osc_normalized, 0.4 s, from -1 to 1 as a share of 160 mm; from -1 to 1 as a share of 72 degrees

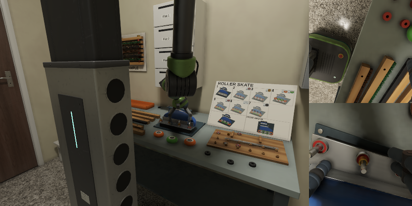R 414 -46 62, -3 -1 -100, -39 92 0, 81, tips 0 -50 147, 12 45 147, -12 50 148. L 220 502 165, 0 0 -100, 97 24 0, 126, tips 0 75 145, 12 -74 147, -12 -74 147. Base. Camera -413 -450 426, 79 55 -26, 57 -82 -3

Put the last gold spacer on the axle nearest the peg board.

[0.091, -0.227, 0.286, 0.028, 0.006, -0.074, -0.18, 0.000, -0.001, -0.004, 0.000, 0.018, -0.001, 0.000, 0.004, -0.007, -0.002, 0.002, -0.001, 0.000, 0.000, 0.000, -1.00, 0.000, 0.000, 0.000, 0.000, 0.000, 0.000, 0.000, 0.000, 0.000, 0.000, 0.000, 0.000]
